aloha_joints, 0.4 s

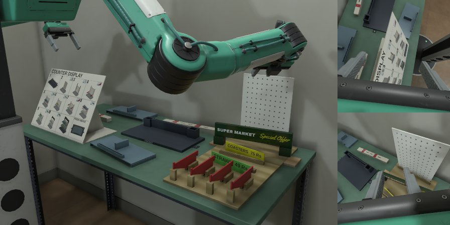R joints -2 43 15 89 93 -68 116, 559 -490 306, 58 61 -55, 71 -70 -3, 39. L joints -26 56 20 128 93 -82 120, 352 337 370, 6 -61 -79, -99 -13 2, 110. Torso joints 871. Base. Camera -402 -935 478, 71 64 -29, 66 -75 -2
[-0.452, 0.969, 0.343, 2.238, 1.622, -1.439, 2.100, 1.00, -0.039, 0.754, 0.257, 1.546, 1.615, -1.187, 2.032, 0.36, 0.871, 0.000, 0.000, 0.000]

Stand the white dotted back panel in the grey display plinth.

[-0.451, 1.082, 0.459, 2.076, 1.636, -1.558, 1.774, 1.00, 0.335, 0.795, -0.041, 1.292, 1.544, -1.380, 1.857, 0.36, 0.871, 0.000, 0.000, 0.000]
